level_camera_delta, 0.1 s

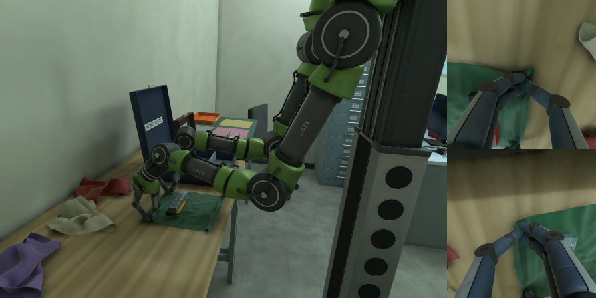R -199 516 1022, 0 100 0, 99 0 -17, 0, tips 0 -7 146, 12 4 147, -12 2 147. L -234 517 828, 0 100 0, -98 0 17, 0, tips 0 7 145, 12 -3 147, -12 -2 146. Base. Camera 1356, 1 31 95, 100 -5 0

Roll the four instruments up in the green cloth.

R506490497501501506501t500532479i500474485m500474485 L507490502501500506500t500470480i500524485m500522486 B500500500
